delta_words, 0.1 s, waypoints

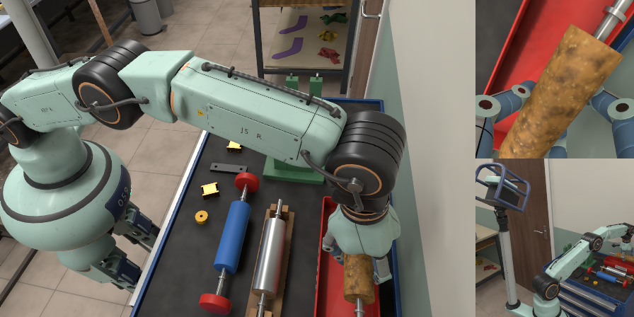R 141 531 242, 13 99 -2, 97 -13 -21, 38, tips 0 -28 151, 21 17 150, -21 17 150. Base. Camera 1572, -9 74 67, 99 12 0

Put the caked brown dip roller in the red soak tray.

R left 1 down 7 near 1 tipaway 0 close 16t500525491i499487498m501487498 B500500500
